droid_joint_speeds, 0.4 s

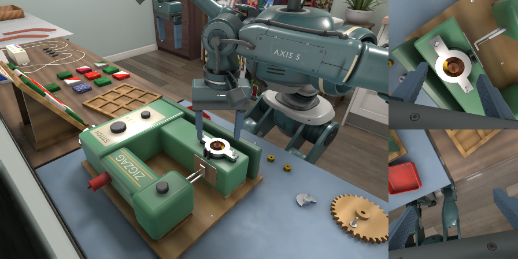R joints 145 54 -113 114 -53 98 -123, 347 -230 236, 0 0 -100, 0 -100 0, 110. L joints 113 45 -97 99 107 -97 -68, 455 203 151, 0 1 -100, 84 -54 0, 70. Torso joints 256. Base. Camera 723 543 471, -42 -69 -58, -85 53 -1

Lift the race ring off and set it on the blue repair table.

[0.00, 0.00, 0.00, 0.00, 0.00, 0.00, 0.00, 0.00, -0.03, 0.02, 0.00, 0.02, -0.02, 0.03, 0.00, 0.37, 0.000, 0.000, 0.000, 0.000]
